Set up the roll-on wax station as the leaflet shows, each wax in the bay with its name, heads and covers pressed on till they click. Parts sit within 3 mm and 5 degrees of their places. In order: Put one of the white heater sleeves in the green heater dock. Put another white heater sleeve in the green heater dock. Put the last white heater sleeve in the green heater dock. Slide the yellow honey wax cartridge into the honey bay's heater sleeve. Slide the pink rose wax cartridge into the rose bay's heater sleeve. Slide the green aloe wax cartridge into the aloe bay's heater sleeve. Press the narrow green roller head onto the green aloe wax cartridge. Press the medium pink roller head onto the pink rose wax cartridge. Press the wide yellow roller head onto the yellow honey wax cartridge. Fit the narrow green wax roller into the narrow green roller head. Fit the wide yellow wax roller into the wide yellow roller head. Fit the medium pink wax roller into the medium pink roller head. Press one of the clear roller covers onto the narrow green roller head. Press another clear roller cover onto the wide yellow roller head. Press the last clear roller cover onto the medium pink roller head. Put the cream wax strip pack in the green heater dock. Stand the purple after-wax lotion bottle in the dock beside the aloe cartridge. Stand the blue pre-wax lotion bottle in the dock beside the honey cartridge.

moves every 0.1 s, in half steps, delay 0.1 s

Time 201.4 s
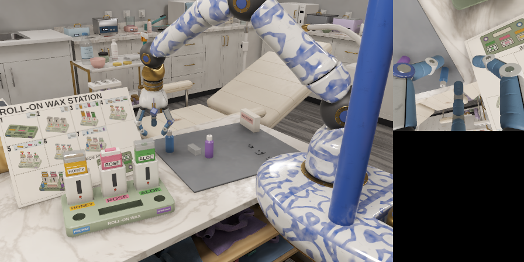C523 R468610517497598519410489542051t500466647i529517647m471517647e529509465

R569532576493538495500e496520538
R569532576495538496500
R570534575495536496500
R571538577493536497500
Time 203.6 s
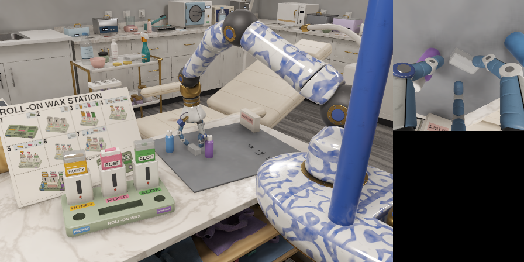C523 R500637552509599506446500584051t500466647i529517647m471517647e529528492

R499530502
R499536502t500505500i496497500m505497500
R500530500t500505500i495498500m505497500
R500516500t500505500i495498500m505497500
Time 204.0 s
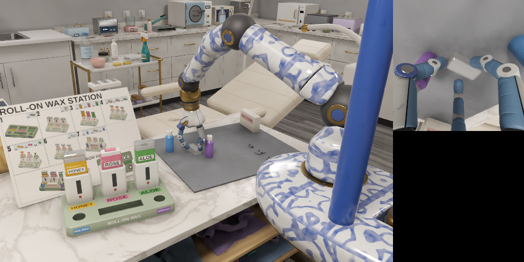C523 R500643552510599506446500584041t500471646i525514647m476514647e528532494

R500506500t500505500i495498500m505497500
Rt500505500i495497500m505497499
Rt500501500i498499500m503499499
Rt500503498i494497497m507496497
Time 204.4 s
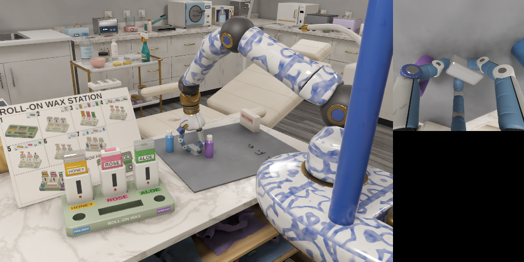C523 R500645552509599506446500584032t500476647i521512647m479512647e528533494

R502500501t500507497i490494495m511494495
Rt500509496i489493494m512493494
R500496500t500508497
R500486500
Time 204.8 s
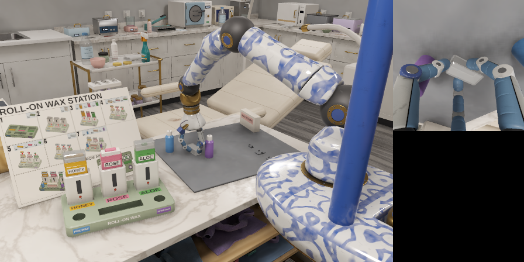C523 R500645552509599506446500584030t500477646i520511646m481511646e528533494

R500474500i489495495
R500464500
R500460500
R500474500
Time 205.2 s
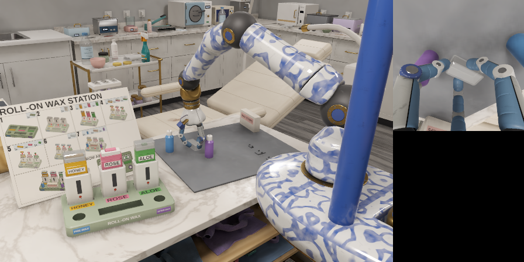C523 R500639552509599506446500584029t500477646i520511646m481511646e529530493

hold
hold
R487486481500490500500
R469472460500480500500
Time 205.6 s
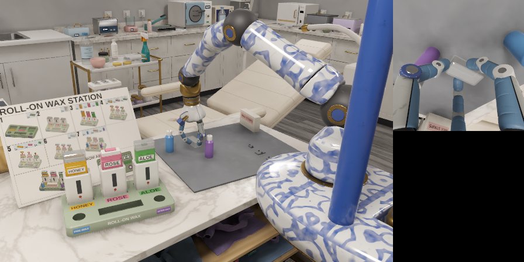C523 R500637552509599506446500584029t500477646i520511646m481510646e529528492

R453458442500470500500
R447454431498464499500
R445450427498462499500
R444450425498460499500m511495496
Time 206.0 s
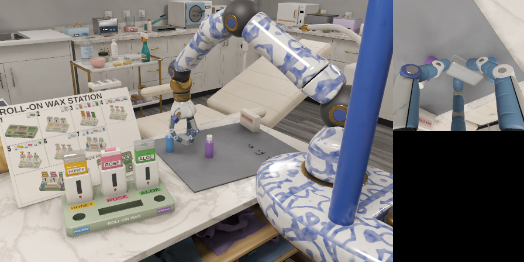C523 R490628540508599508428500570029t500477646i520511646m481510646e529521485

R443450427500460500500
R443450427500462500500
R443448427498462499500
R441450426498460499500
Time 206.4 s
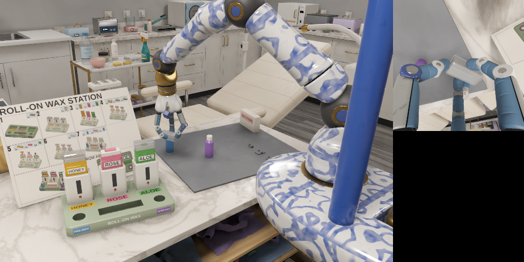C523 R476616522505599510410500543030t500477646i520511646m480511647e529513473

R441450426498460499500e496484459
R444450425500462500500
R444450425500462500500
R443450427498462499500
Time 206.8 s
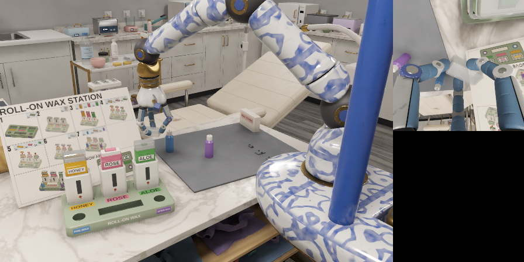C523 R465607508502599511402500520030t500477646i520511646m480511647e528510467

R443448427498460499500
R441450426500460500500
R443452427500462500500
R443456427500462500500
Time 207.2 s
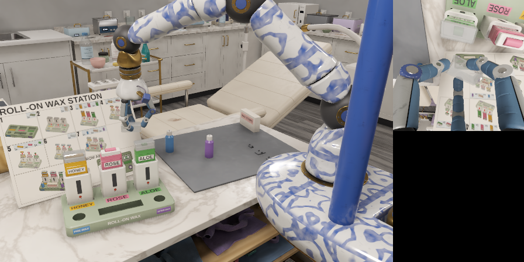C523 R451595491499599511401501487030t500477646i520511646m480511647e526510460

R445470427500462500500
R448490434500464500500
R462516453500474500500
R480536476500486500500
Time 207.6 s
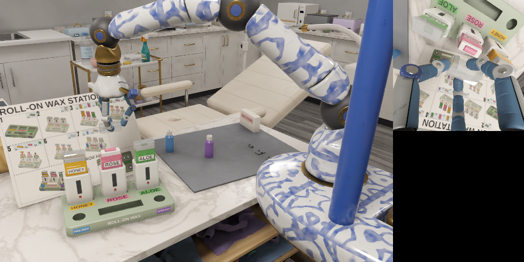C523 R442591478497599511406501465030t500477646i520511646m480511647e522513457

R493530490
hold
hold
hold
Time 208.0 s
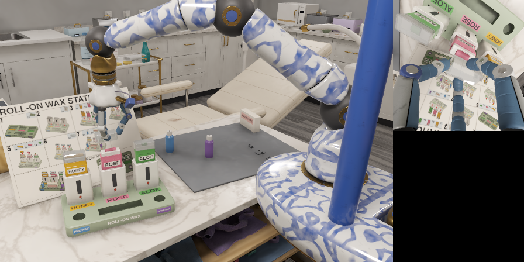C523 R440596476497599511408501461030t500477646i520511646m480511647e520516456

R508516501
R515532500497502501500
R513534501
R506530501
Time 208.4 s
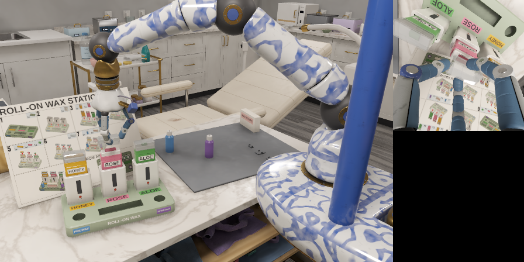C523 R442600476497599510407501462030t500477646i520511646m480511647e521516456

R500524500
R500518500
R500514500
R500512500
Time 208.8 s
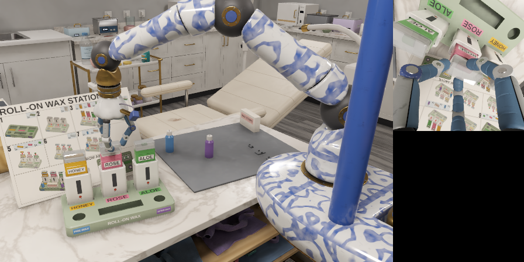C523 R442605476497599510407501462030t500477646i520511646m480511647e520517457

R500508500
hold
hold
hold
Rt500516493i480489490m521490489
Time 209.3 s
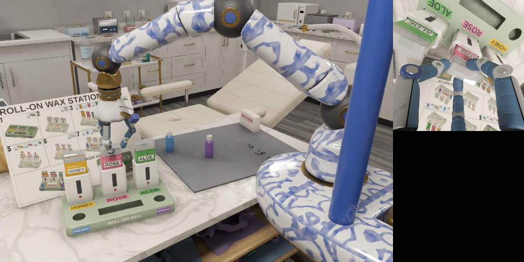C523 R442607476496599510407501462030t500477646i520511646m480511647e520517457

R500500500t500526486i468482478m533483477
R500508500t500531481i463479470m538480469
R501514498i463479470m538479469
R501518498t500529483m537480470
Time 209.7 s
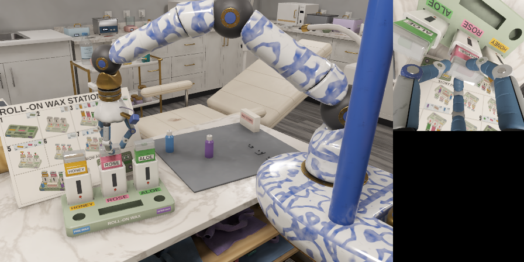C523 R442607476496599510407500462026t500479645i519511645m482510645e519517457

R500524500
R500530500i463480471
R498532499
R498534499501500498500
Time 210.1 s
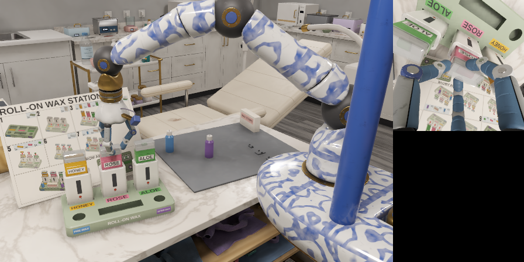C523 R442608476495599510407499462026t500479645i519510645m482510645e519517457

R498530499
R498520499
R497512501
R497510501
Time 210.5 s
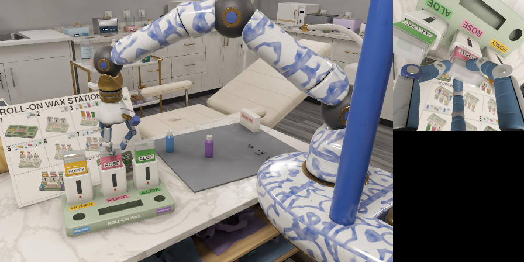C523 R442608476496599510408500462026t500479645i519510645m482510645e519517457

R498510499
hold
Ri463480471m537479471
hold
Rt500526485i465481474m535481474
R498504499t500521489i471484481m529484481
R498498499t500515493i478488488m523488487
R498492499t500513495i481490491m519490490
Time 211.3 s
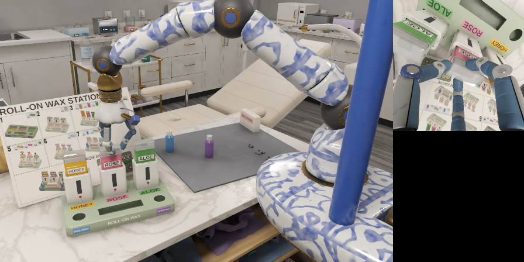C523 R442608476496599510408500462026t500479645i519510645m482510645e519517457

R500486500t500511496i484492493m517492492
R500480500t500509496i486493493m514492493
R500480500t500509497i487494494m513493494
R500488500t500508497i488494495m512494495
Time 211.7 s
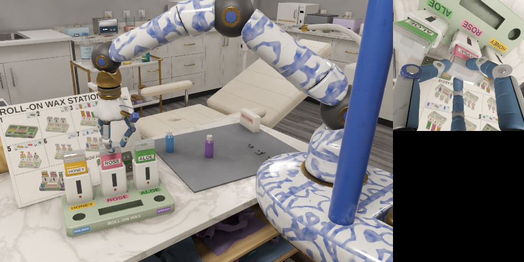C523 R442605476496599510407501462028t500478646i520510646m481510646e520517457

Rt500507497i489495495m511494495
R502496501t500507497
Ri490495495m511495495
R500498500i490495496m510495495
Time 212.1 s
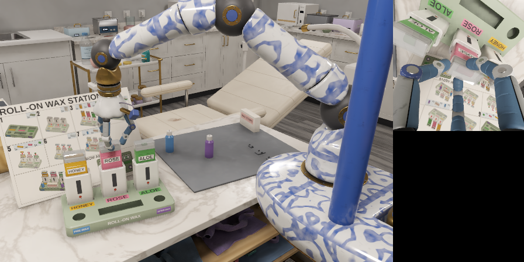C523 R442604476496599510407500462029t500477646i520511646m481510646e520516456

Ri490496496
R500502500
R502508501t500506498
R502514501i491495496
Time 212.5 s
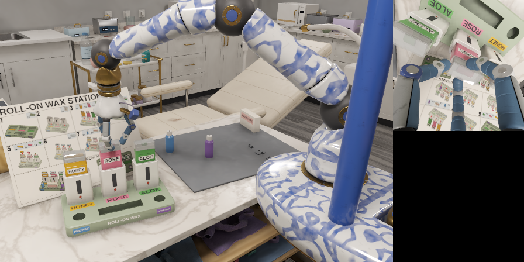C523 R442604476496599510407501462029t500478646i520511646m481510646e520516457

R500514500
R500512500
hold
hold
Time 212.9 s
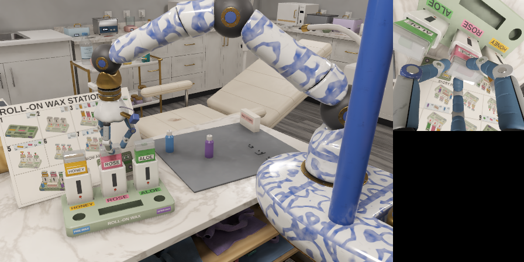C523 R442607476496599510407501462029t500477646i520511646m481510646e520517457

hold
R500500500t500504498i493497497m507496497
Rt500501499i498499499m502499499
Rt500499500i501500500m499500500
Rt500499500i501501500m499501500
Rt500498500i502501500m499501500
Rt500498500i502502500m498502500
Rt500494500i505504500m494504500
Rt500493500i505504500m494504500
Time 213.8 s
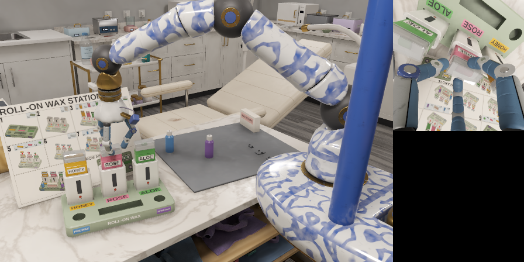C523 R442607476496599510407500462037t500473646i524513646m477512646e520517457

Rt500495500m495504500
hold
hold
hold
R505472504t500497500i503502500m497501500
